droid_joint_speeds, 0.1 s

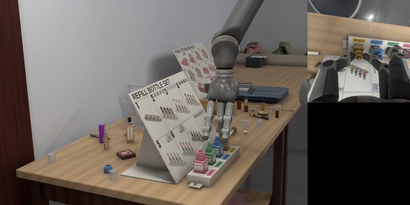R joints -47 22 -9 128 3 34 -74, 383 272 101, 0 5 -100, -6 100 5, 20, tips 0 -23 175, 30 103 174, 0 20 177, -30 108 170. Torso joints 749. Base. Camera -64 1630 543, 45 -86 -24, -89 -45 -3

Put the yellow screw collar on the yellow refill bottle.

[-0.23, 0.00, -0.17, -0.08, -0.26, 0.20, 0.32, 0.96, 0.000, 0.000, 0.000, 0.000, 0.000, 0.000, 0.000, 0.000, 0.000, 0.000, 0.000, 0.000, 0.000, 0.000, 0.000, 0.00]
